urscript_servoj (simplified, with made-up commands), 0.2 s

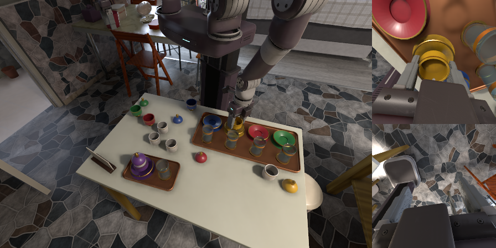R joints 53 13 34 99 0 35 -53, 277 -473 1099, 0 0 -100, 0 -100 0, 94. L joints 76 43 56 105 0 -24 5, 105 360 854, 0 -1 -100, 98 -18 0, 55. Torso joints 860. Base. Camera 588 647 1433, -39 -54 -74, -79 62 -4
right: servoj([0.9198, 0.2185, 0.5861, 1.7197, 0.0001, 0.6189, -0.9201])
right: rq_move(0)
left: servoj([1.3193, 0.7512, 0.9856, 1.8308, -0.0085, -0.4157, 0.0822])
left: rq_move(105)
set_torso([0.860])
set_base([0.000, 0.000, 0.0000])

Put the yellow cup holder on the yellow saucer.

left: servoj([1.3245, 0.7724, 0.9881, 1.8101, -0.0088, -0.4191, 0.0772])
left: rq_move(131)
set_base([0.000, 0.000, -0.0001])
